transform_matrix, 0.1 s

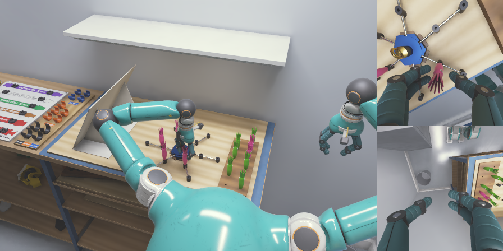R 358 -272 329, 16 1 -99, 0 100 1, 31, tips 0 -25 145, 12 24 147, -12 23 147. L 395 255 100, 4 4 -100, -58 -81 -5, 35, tips 0 26 145, 12 -26 147, -12 -26 147. Base. Camera -486 -124 975, 74 30 -60, 38 -92 0
right matrix: -0.987 -0.001 0.159 0.358 0.000 1.000 0.006 -0.272 -0.159 0.006 -0.987 0.329; gripper: 0.031; thumb: 0.000 -0.025 0.145; index: 0.012 0.024 0.147; middle: -0.012 0.023 0.147
left matrix: 0.814 -0.579 0.040 0.395 -0.580 -0.814 0.035 0.255 0.012 -0.052 -0.999 0.100; gripper: 0.035; thumb: 0.000 0.026 0.145; index: 0.012 -0.026 0.147; middle: -0.012 -0.026 0.147
base: 0.000 0.000 0.000

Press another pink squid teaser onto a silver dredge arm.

right matrix: -0.987 -0.001 0.159 0.358 0.000 1.000 0.006 -0.272 -0.159 0.006 -0.987 0.330; thumb: 0.000 -0.024 0.146
left matrix: 0.814 -0.579 0.039 0.396 -0.581 -0.813 0.036 0.254 0.011 -0.052 -0.999 0.143; gripper: 0.044; thumb: 0.000 0.031 0.146; index: 0.012 -0.030 0.147; middle: -0.012 -0.030 0.147
